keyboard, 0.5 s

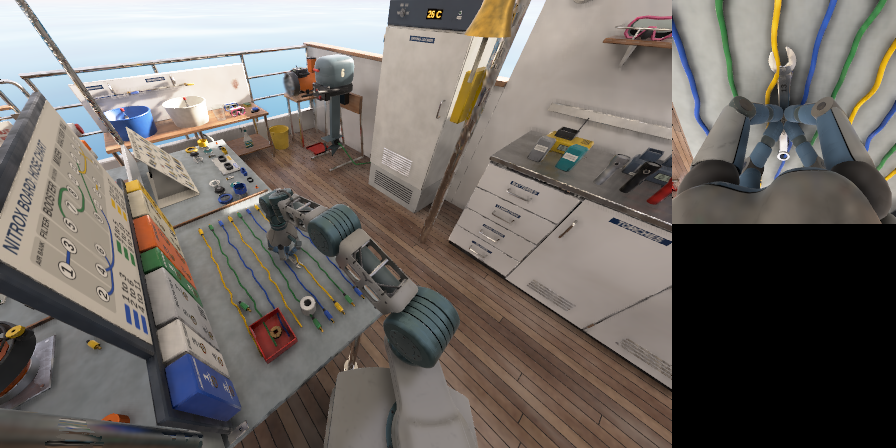R -198 716 552, 0 100 0, -100 0 -4, 9, tips 0 -15 155, 14 0 155, 0 13 155, -14 0 155. Base. Head 9 45. Camera 732, 0 71 71, 100 0 0

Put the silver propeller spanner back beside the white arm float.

> z26 thumb 0 -16 5 index 20 0 8 middle 0 19 8 ring -21 0 8
